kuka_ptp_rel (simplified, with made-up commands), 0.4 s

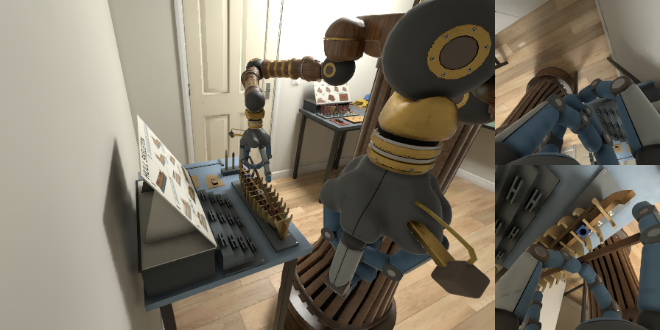R joints 73 85 -108 142 76 -74 -110, 420 -239 140, -1 16 -99, -100 1 1, 0, tips 0 -6 161, 116 0 177, 4 10 164, -116 0 177. L joints 73 94 -79 114 98 -99 -117, 581 410 357, -1 0 -100, 94 35 -1, 4, tips 0 16 165, -25 0 113, -1 -7 177, 15 0 151. Torso joints 378. Base. Camera 812 546 645, -36 -80 -49, -92 39 4

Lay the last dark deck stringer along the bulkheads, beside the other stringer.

R: PTP_REL {A1 -0.58, A2 -1.14, A3 -2.09, A4 -0.82, A5 -2.22, A6 0.46, A7 -0.23}
R: SET_middle({middle_x -0.9, middle_y -0.6, middle_z -1.0})
L: PTP_REL {A1 -0.03, A2 0.03, A3 0.02, A4 0.05, A5 0.02, A6 -0.01, A7 0.08}
L: GRIP(3.7)
SET_base({forward -0.1, left 0.0, turn_left 0.05})
